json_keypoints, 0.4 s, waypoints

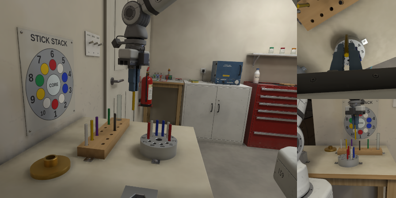R 599 -124 198, 0 0 -100, -28 -96 0, 8. Camera 398 442 283, 25 -95 -20, -96 -26 5
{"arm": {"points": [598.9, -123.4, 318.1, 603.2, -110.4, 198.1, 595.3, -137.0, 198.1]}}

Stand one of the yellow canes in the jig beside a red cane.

{"arm": {"points": [529.9, -79.2, 302.8, 535.4, -70.6, 182.8, 525.2, -87.8, 182.8]}}
